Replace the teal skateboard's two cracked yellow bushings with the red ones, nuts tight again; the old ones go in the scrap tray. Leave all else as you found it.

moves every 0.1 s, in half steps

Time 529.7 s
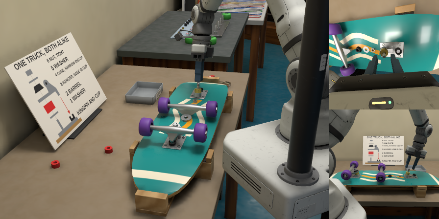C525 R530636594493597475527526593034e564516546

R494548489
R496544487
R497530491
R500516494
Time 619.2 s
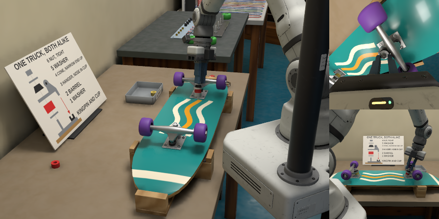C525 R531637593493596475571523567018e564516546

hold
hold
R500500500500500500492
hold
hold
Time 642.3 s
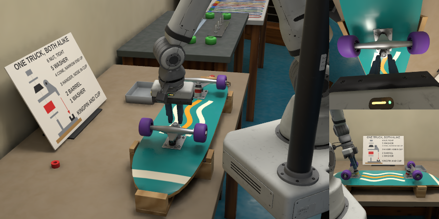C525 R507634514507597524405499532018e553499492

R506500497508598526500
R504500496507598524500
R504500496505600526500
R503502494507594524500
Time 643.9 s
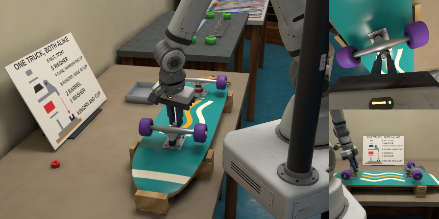C525 R507636514507597525408497539013e551500492

R493502501493382470500
R494502500493384470500
R494502500492384472500
R496502499492390472500
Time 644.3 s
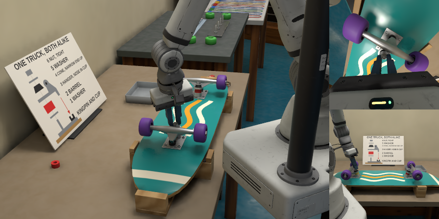C525 R506636514508597525410517460013e551500492

R497502500496428482500
R500502500499470493510
R500502500500494500505
hold
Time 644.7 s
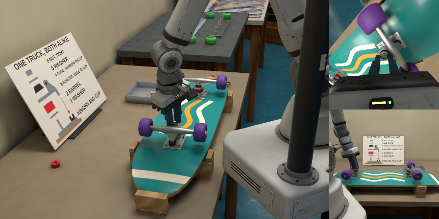C525 R506637514507597525429523434022e550500492

hold
R500498500501506501500
R500490500503532509500
R500484500504562516500
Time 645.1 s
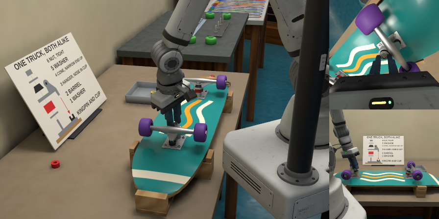C525 R506636514507596525423522440018e551500492

R501486501505584523500
R506494503507594524500
R507498502505598526500
R507500499505600526500
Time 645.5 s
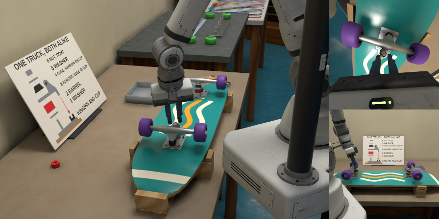C525 R506634514507597525400508498018e553499492

R507500499507600524500
R506500497507598524500
R504500496507598524500
R504500496507600527500
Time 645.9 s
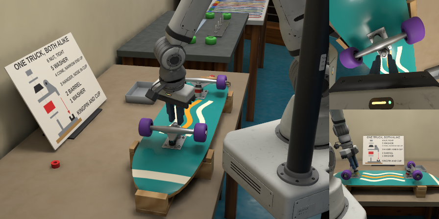C525 R508634514507597525417492555018e553499492

R504500496508600526500
R503502494507592524500
R501508499504560516500
R499516501
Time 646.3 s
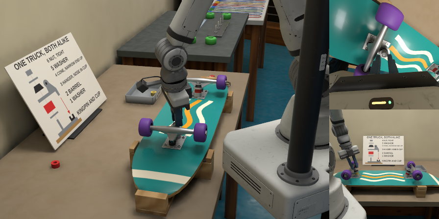C525 R508635513507597525473477594018e553499491

hold
R499506501500500500500
hold
hold
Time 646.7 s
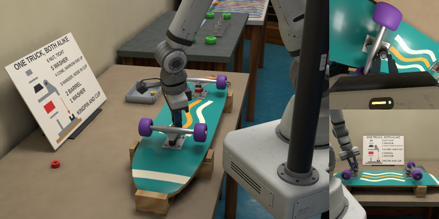C525 R508637514507597525475477594018e552500492

hold
R500500500499500499492
hold
R500500500
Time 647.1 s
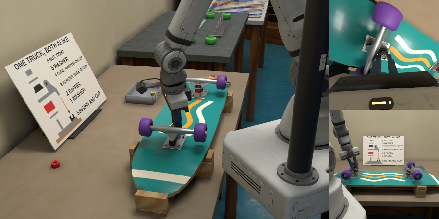C525 R508637514508597525475478594016e551500492

hold
hold
hold
R499500501499476496496
R499498504496434484504
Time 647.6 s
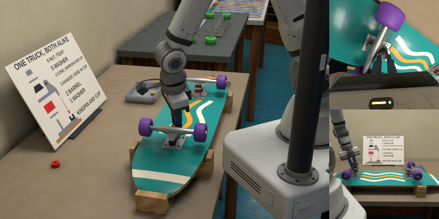C525 R508637514507597525464480591013e551500492

R497498506495400474500
R496498504493386470500
R496498504492384472500
R494498503492384472500
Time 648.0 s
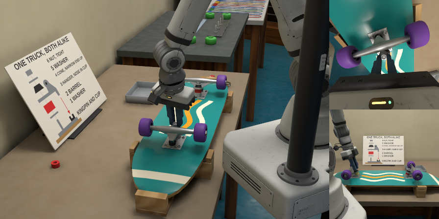C525 R507637514508597524412495548013e551500492

R493500501492384472500
R494500500493384470500
R494500500492384472500
R494500497492384472500
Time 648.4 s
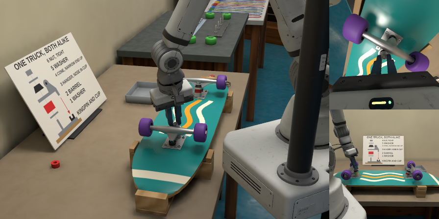C525 R506637514508597525406516469013e550500492

R496500499493408479500
R499500499497450489500
R500500500500486497510
R500500500500498500505
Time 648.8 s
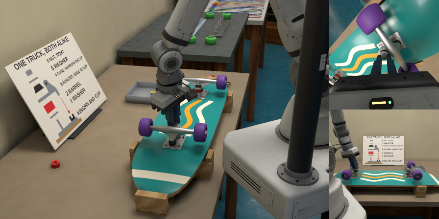C525 R506637514508597525429523433013e550500492

hold
hold
R499496499501518504500
R500486500504548513500
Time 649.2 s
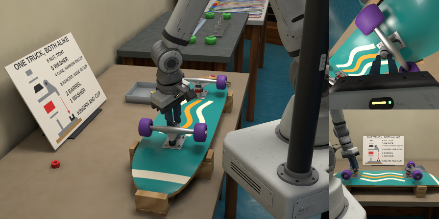C525 R506636514508597525424522439018e550500492

R501482501505576520500
R504488501507592524500
R504498501507598524500
R506500500507598524500
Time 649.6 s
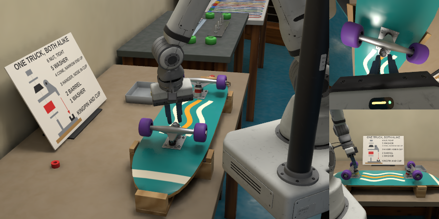C525 R506634514507597525401510490018e553499492

R507500499505598526500
R507500499507600527500
R506500497508600526500
R504500496507598524500
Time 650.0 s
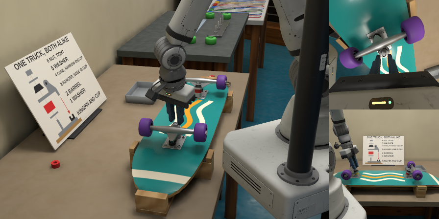C525 R508634514507597525423490562018e553499492

R506500494505598526500
R504500496505600526500
R503506497505580520500
R499514499504542510500
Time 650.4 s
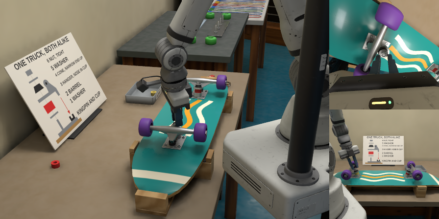C525 R508635513507597525474478594018e554499492

R499516501500512503492
hold
hold
R499502501500498500495
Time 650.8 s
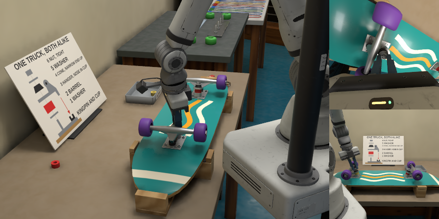C525 R508636513507597524476478594013e552500492

R499502501499474493500
R497500503496432482500
R496500504493398473500
R496500504492384472500
